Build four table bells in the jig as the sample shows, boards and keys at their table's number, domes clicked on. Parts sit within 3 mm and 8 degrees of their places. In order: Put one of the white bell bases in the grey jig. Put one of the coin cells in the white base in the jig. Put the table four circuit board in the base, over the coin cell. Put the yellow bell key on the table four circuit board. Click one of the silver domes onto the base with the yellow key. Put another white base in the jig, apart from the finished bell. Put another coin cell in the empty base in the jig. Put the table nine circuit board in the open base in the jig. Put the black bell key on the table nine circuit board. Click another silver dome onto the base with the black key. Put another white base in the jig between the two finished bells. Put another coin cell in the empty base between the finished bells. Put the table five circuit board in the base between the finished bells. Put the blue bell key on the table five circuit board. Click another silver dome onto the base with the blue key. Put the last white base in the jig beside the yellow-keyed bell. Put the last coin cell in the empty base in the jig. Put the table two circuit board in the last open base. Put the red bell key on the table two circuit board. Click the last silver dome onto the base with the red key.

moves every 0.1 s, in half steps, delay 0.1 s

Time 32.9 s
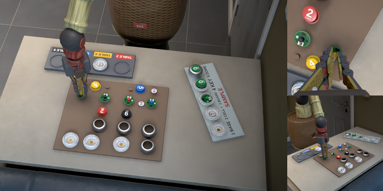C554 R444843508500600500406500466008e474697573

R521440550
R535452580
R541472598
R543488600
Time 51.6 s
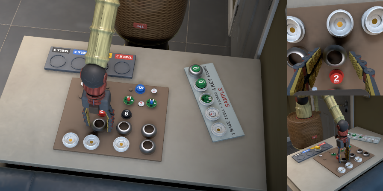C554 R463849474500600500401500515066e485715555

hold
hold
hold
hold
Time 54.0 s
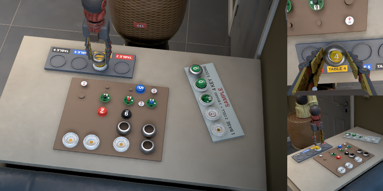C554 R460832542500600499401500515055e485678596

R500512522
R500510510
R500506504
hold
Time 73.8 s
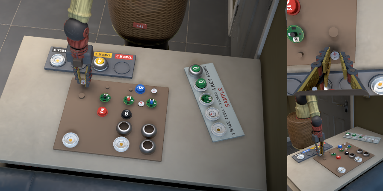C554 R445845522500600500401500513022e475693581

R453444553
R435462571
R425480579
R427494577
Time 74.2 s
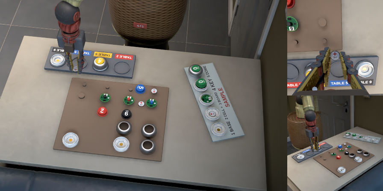C554 R437834531500600499401500513022e473685590

R433500571
R445502561
R457504552
R468506538
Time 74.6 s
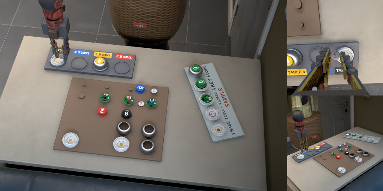C554 R422834546501600499401501513022e465684598

R480512526
R490514514
R496510504
R500502500500498500500
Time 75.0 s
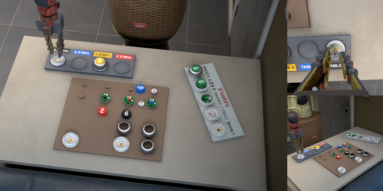C554 R417837552500600500401500513022e462685599

R502498502
R502498502500500500500
hold
hold
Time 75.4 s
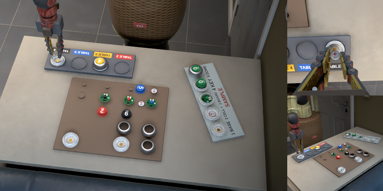C554 R417837552500600500401500512022e461686599

R504496502
hold
R502498502
R502504502
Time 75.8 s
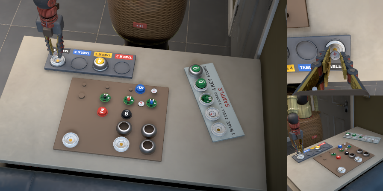C554 R417838552500600500401500512022e461686599

R502510502
R504514502
R504514502
R502514502
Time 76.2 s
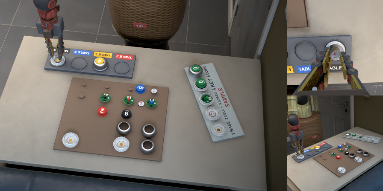C554 R417840552500600500401500512022e460687598

R502510502
R502506502
R502504502
R502502502
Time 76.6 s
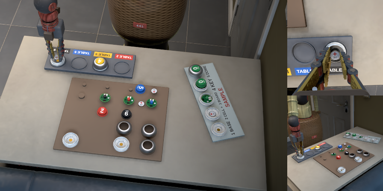C554 R417843552500600500401500512022e459689597

R502500500
R502500500
hold
hold
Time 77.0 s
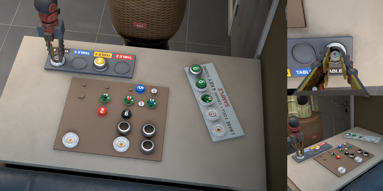C554 R417844552500600500401500512022e459690596

hold
hold
hold
R504496502
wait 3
R502496502500500500510
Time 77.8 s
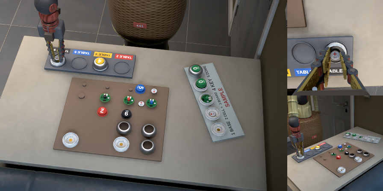C554 R417844552500600500401500512022e459690596

R502496502500500500509
hold
hold
hold
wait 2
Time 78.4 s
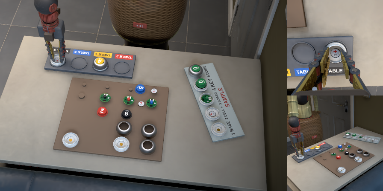C554 R417844552500600500401500512031e459690596

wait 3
R504484498
R510470494
R526462478
R548462459
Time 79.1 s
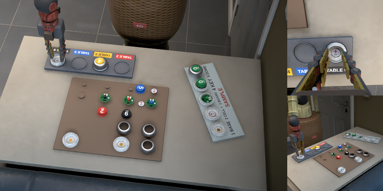C554 R418841551500600500401500512031e460688597

R569472437
R585484421
R593494415
R595496415
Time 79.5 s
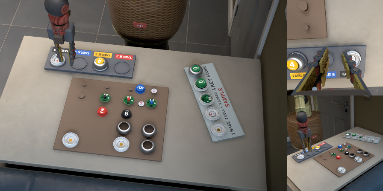C554 R431836539500600500401500512031e469686593

R595498415
R593498417
R585498423
R575498429
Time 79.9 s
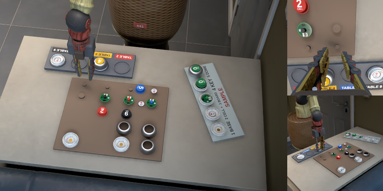C554 R450836521500600501401500512031e479688583

R563502441
R552506455
R534510470
R520514482
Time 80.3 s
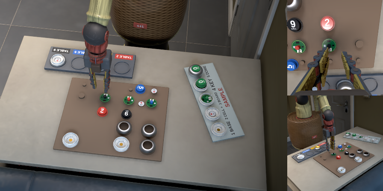C554 R464837508500600501401500512031e486691576

R508512492498500500500
R502508500
R500504502
hold
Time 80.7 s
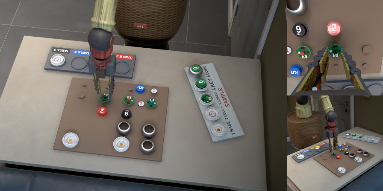C554 R467840505500600500401500512031e487693574

hold
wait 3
R498498504
hold
R498496504
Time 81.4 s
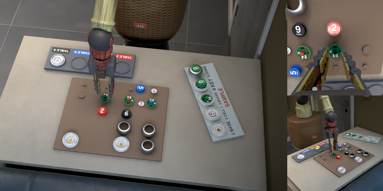C554 R467841505500600500401500512031e487694574

hold
hold
R500502502
R498508500
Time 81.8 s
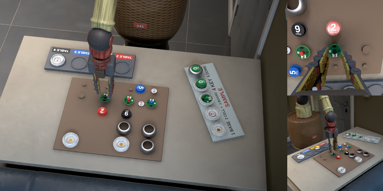C554 R467840505500600500401500512031e487694574

R498516500
R500518502
R500516502
R500512502
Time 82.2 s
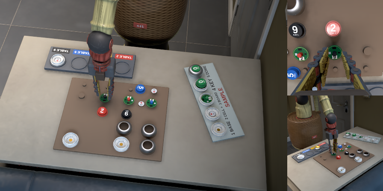C554 R467844505500600500401500512031e486696572

R500508502
R500504502
R500500502
hold
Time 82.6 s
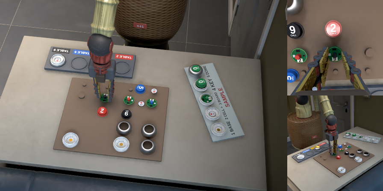C554 R467846505500600500401500512031e486697571

R500498502
hold
hold
hold
R500496502500500500469
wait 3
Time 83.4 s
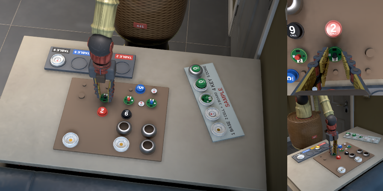C554 R467847505500600500401500512031e486698571

hold
hold
hold
hold
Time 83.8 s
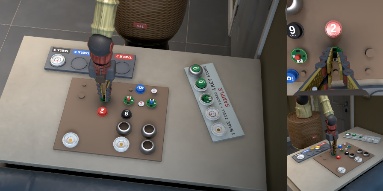C554 R467847505500600500401500512009e486698571

hold
hold
hold
hold
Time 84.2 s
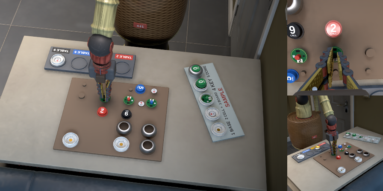C554 R467847505500600500401500512008e486698571

R498488502
R498476502
R492456508
R482438520
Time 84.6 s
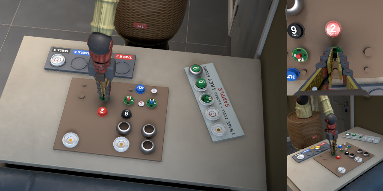C554 R467844505500600500401500512008e486696572

R458434540
R429450569
R407472587
R399488595
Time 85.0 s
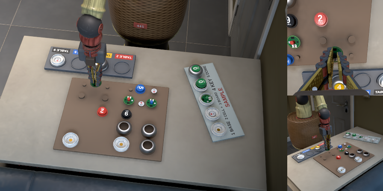C554 R456833515500600499401500512008e484687581

R399496595
R401500595
R405498591
R413498583
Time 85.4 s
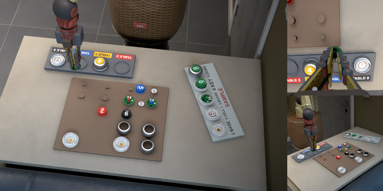C554 R435832535501600499401501512008e473684591

R425500573
R439504561
R454508544
R470512530
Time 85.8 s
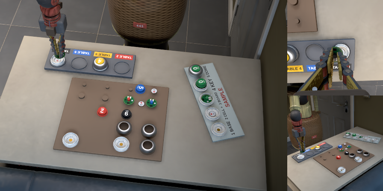C554 R419833549500600499401500512008e465683599

R484512518
R496510508500498500500
R500506502
R502502500
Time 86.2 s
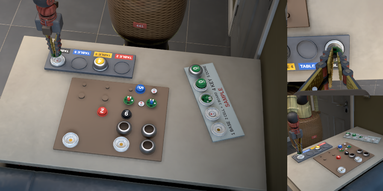C554 R416836552500600500401500512008e462685600

hold
hold
R502496502
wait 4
R504496502
hold
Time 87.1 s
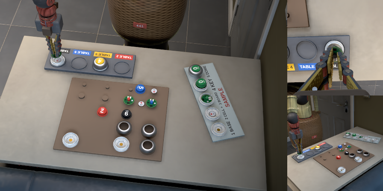C554 R416836552500600500401500511008e461685599

R504496500
hold
hold
R502502502
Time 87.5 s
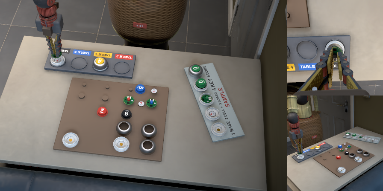C554 R417836551500600500401500512008e462685599

R502510502
R504516502
R504518500
R504518500
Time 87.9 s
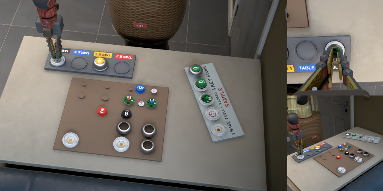C554 R417839551500600500401500511008e461687598

R502518502
R502512502
R502508502
R502504502
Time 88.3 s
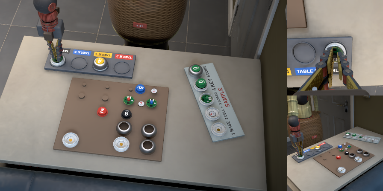C554 R417843551500600500401500511008e459689597

R502502502
R502500502
hold
R502498502
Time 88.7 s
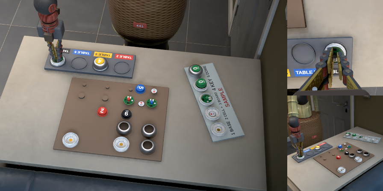C554 R417844551500600500401500511008e459690596

hold
hold
R502496500500500500536
hold
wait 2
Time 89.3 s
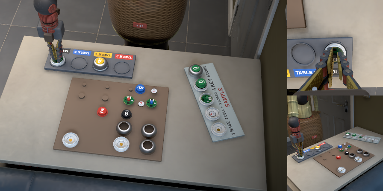C554 R417844551500600500401500511009e459690596

hold
hold
R502498502
hold
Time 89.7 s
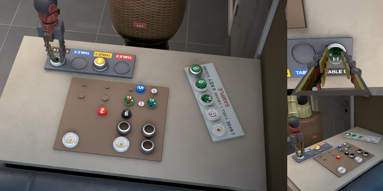C554 R417844551500600500401500511037e459690596

hold
hold
R502490502
R504478502
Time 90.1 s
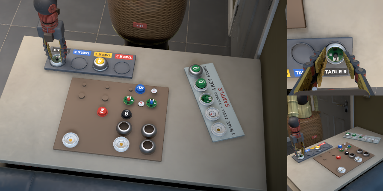C554 R417844551500600500401500511044e459690596

R516466490
R536460470
R559464447
R581478429
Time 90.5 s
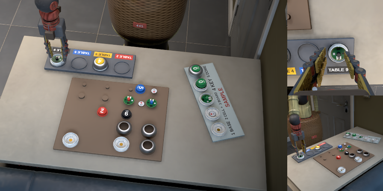C554 R420839549500600500401500511044e463687597

R593490417
R597494413
R597496413
R597496415
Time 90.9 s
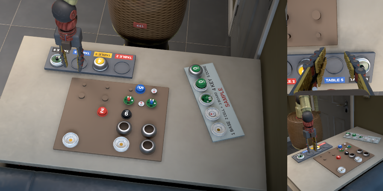C554 R438836532500600500401500511044e473686589

R597498415
R597496413498500500500
R597498415
R597498413
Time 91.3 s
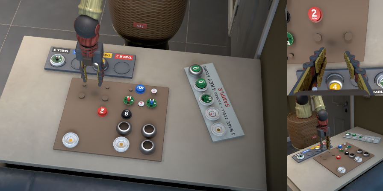C554 R458836514499600501401499512044e483689580

R591498417
R583498425
R571500437
R557504447
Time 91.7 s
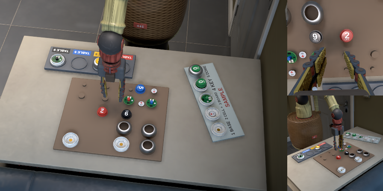C554 R478836497499600501401499512044e493694571

R542506462
R528514478
R514514488
R504510496
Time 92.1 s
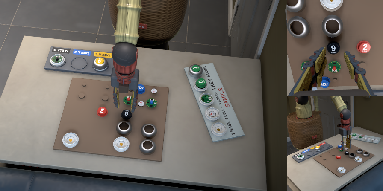C554 R488838488499600500401499511044e498699565

R498504500
hold
hold
hold
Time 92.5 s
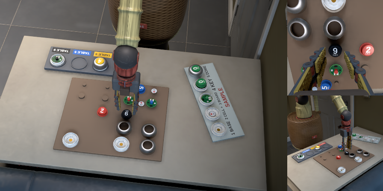C554 R488840487500600500401500511044e498700564

R500498502
hold
R498498502
R496498504
hold
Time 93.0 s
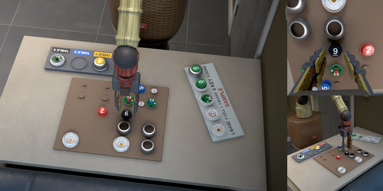C554 R488841487500600500401500511044e498700564

hold
hold
R498502502
R498510502
R498518502
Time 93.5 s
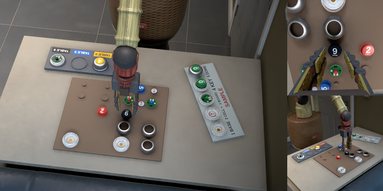C554 R488841487500600500401500511044e498701564

R498520502
R498518504
R498516504
R500512504
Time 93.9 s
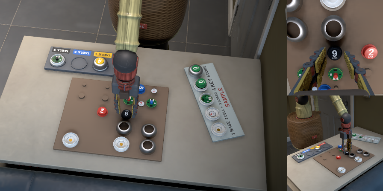C554 R488846487500600500401500512044e498703562

R500506502
hold
R498498502
hold
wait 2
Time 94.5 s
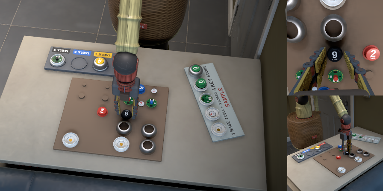C554 R488848487500600500401500511044e498705562

hold
hold
hold
R498494502
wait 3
R498498502500500500480
hold
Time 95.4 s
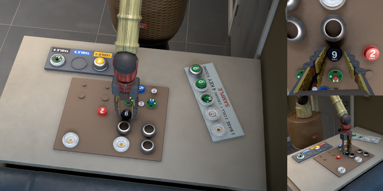C554 R488848487500600500401500511044e498705562

hold
hold
hold
hold
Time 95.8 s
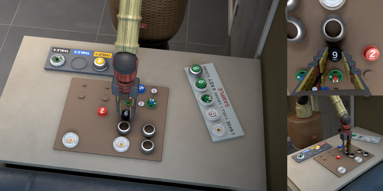C554 R488848487500600500401500511031e498705562

hold
hold
R500494502
R500484502
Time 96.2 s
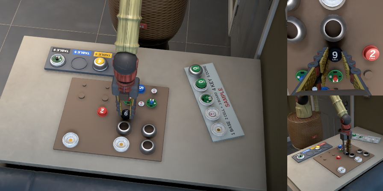C554 R488848487500600500401500511031e498705562

R498468504
R494446508
R486430516
R460430536
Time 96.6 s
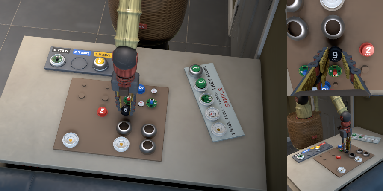C554 R487840488500600499401500511031e498701564

R433444561
R415466579
R409484583
R409496585502502500500
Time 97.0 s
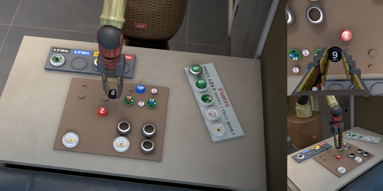C554 R473831500500600499401500511031e492690574

R409498583
R409498585
R409498585
R411498585
